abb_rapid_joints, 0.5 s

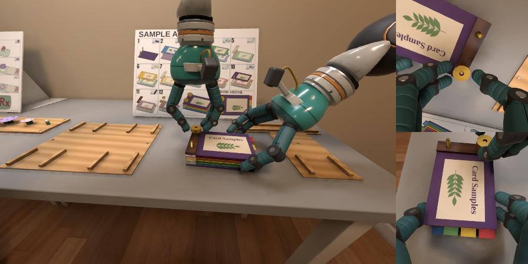R joints 65 72 -69 117 -80 38 -130, 418 -105 27, 10 67 -73, 99 -8 7, 86, tips 0 -53 145, 12 51 146, -12 50 146. L joints 92 29 -71 86 85 -91 -5, 463 -13 55, 0 1 -100, -17 99 1, 26, tips 0 22 145, 12 -21 146, -12 -21 147. Torso joints 472. Base. Head -3 30. Camera 198 -5 188, 87 -4 -50, -5 -100 0
T_ROB_R: MoveAbsJ [64.8,71.7,-68.6,116.5,-79.9,37.6,-130.1], vmax, fine, tool0;
T_ROB_R: g_MoveTo 86.4;
T_ROB_R: Set_thumb [0.0,-52.9,145.3];
T_ROB_R: Set_index [11.5,51.4,146.1];
T_ROB_R: Set_middle [-11.5,49.8,146.2];
T_ROB_L: MoveAbsJ [92.1,28.6,-71.1,85.8,84.5,-90.6,-4.8], vmax, fine, tool0;
T_ROB_L: g_MoveTo 26.1;
T_ROB_L: Set_thumb [0.0,22.1,145.1];
T_ROB_L: Set_index [11.5,-21.0,146.2];
T_ROB_L: Set_middle [-11.5,-21.2,146.7];
Set_torso [471.7];
Set_base [0.0,0.0,0.0];
Set_head [-3.0,29.9];

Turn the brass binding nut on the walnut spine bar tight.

T_ROB_R: MoveAbsJ [64.7,71.4,-68.7,116.2,-79.7,37.7,-130.4], vmax, fine, tool0;
T_ROB_R: g_MoveTo 71.9;
T_ROB_R: Set_thumb [0.0,-47.4,145.5];
T_ROB_R: Set_index [11.5,46.3,146.4];
T_ROB_R: Set_middle [-11.5,44.1,146.3];
T_ROB_L: MoveAbsJ [90.9,28.1,-69.8,85.7,83.6,-91.4,58.9], vmax, fine, tool0;
T_ROB_L: g_MoveTo 26.9;
T_ROB_L: Set_thumb [0.0,22.9,146.0];
T_ROB_L: Set_index [11.5,-21.3,146.3];
T_ROB_L: Set_middle [-11.5,-20.8,146.4];
Set_torso [472.5];
Set_base [0.1,0.1,0.0];
